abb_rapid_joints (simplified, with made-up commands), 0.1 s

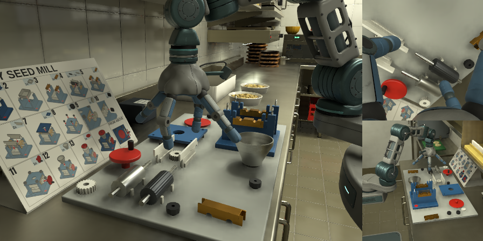R joints 38 -75 24 88 0 69 -43, 526 147 977, -1 -1 -100, 18 98 -1, 97, tips 0 -58 157, 124 0 138, 0 58 158, -124 0 138. Torso joints 573. Base. Camera 308 717 1199, 35 -89 -30, -93 -37 1
MoveAbsJ [38.0,-74.7,24.0,87.5,0.1,68.9,-43.3], v10, fine, tool0;
g_MoveTo 97.1;
Set_thumb [0.0,-58.2,157.4];
Set_index [124.3,0.0,137.9];
Set_middle [0.0,57.9,157.6];
Set_ring [-124.3,0.0,137.9];
Set_torso [573.4];
Set_base [0.0,0.0,0.0];

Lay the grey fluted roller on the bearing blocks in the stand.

MoveAbsJ [31.2,-71.2,29.3,81.7,-0.2,69.0,-44.5], v400, fine, tool0;
g_MoveTo 97.8;
Set_thumb [0.0,-58.4,157.8];
Set_index [123.4,0.0,138.3];
Set_middle [0.0,58.7,157.7];
Set_ring [-123.4,0.0,137.9];
Set_base [0.2,0.0,0.0];
